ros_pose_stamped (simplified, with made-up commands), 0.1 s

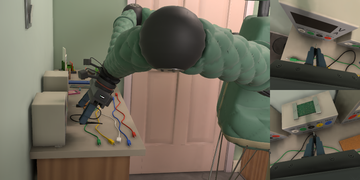R 693 106 59, 59 17 -79, 27 -96 0, 9. L 641 275 59, 47 16 -87, 33 -94 0, 9. Camera 356 1297 448, 11 -96 -26, -99 -13 5
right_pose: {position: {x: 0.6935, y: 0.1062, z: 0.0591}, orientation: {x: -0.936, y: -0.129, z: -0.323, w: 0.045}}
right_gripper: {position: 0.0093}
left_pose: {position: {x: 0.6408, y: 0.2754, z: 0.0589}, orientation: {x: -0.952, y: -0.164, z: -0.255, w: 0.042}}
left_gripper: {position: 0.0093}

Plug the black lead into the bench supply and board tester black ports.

right_pose: {position: {x: 0.7008, y: 0.1121, z: 0.0575}, orientation: {x: -0.934, y: -0.138, z: -0.325, w: 0.047}}
right_gripper: {position: 0.0045}
left_pose: {position: {x: 0.6502, y: 0.2751, z: 0.0572}, orientation: {x: -0.955, y: -0.143, z: -0.256, w: 0.036}}
left_gripper: {position: 0.0000}
